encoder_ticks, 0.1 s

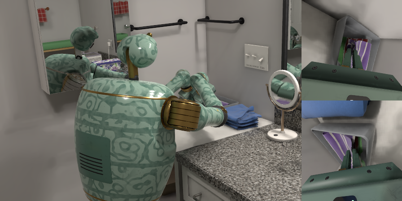R joints 82 -4 -51 64 53 -96 3, 720 35 913, 63 14 -76, -76 30 -57, 7. L joints 75 0 -22 62 30 -101 -55, 776 173 906, 63 16 -76, 76 -29 57, 7. Torso joints 207. Base. Camera -907 -971 1508, 73 63 -28, 64 -77 -7
2979,1999,1471,2776,2655,959,2079,7,2897,2046,1799,2749,2393,897,1419,7,207,0,0,2048

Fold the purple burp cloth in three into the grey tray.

2985,1997,1473,2766,2657,963,2073,17,2905,2043,1798,2738,2392,901,1418,14,207,0,0,2048
